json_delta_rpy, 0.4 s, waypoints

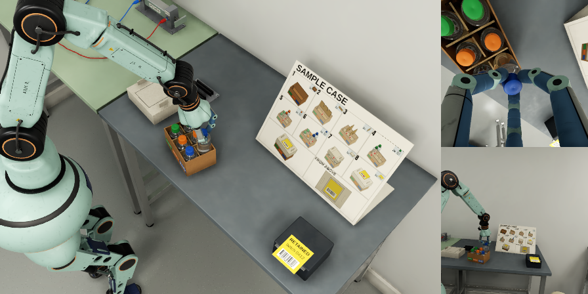R 415 -206 149, 23 -4 -97, 45 -88 14, 19, tips 0 -18 146, 11 7 145, -19 10 147. Base. Camera -41 -926 1217, 35 48 -80, 80 -60 -1

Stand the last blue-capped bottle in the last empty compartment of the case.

{"arm": {"position": {"x": -0.5, "y": -0.8, "z": -26.1}, "grip": 0.03, "thumb": {"thumb_x": -2.0, "thumb_y": 17.8, "thumb_z": -9.7}, "index": {"index_x": -6.0, "index_y": -2.0, "index_z": -3.0}, "middle": {"middle_x": 21.9, "middle_y": -20.1, "middle_z": -16.0}}, "base": {"forward": -0.1, "left": 0.0, "turn_left": 0.0}}
